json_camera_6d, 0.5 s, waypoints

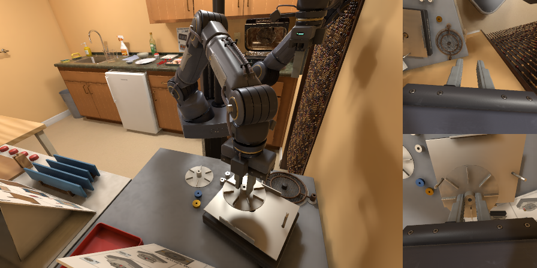R 108 132 464, 6 83 56, 77 32 -56, 19. L 286 -185 546, 7 83 56, 63 -47 61, 24. Base. Camera 539, -6 -83 -56
{"right": {"position": [0.108, 0.132, 0.464], "rotation": [0.637, -0.461, 0.618, 0.769, 0.315, -0.556], "gripper": 0.019}, "left": {"position": [0.286, -0.185, 0.546], "rotation": [-0.770, -0.315, 0.555, 0.635, -0.468, 0.615], "gripper": 0.024}, "base": [0.000, 0.000, 0.000]}

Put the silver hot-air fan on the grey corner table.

{"right": {"position": [0.078, 0.130, 0.461], "rotation": [0.636, -0.462, 0.618, 0.770, 0.316, -0.555], "gripper": 0.000}, "left": {"position": [0.276, -0.157, 0.544], "rotation": [-0.770, -0.315, 0.555, 0.635, -0.471, 0.613], "gripper": 0.024}, "base": [0.000, 0.000, 0.001]}
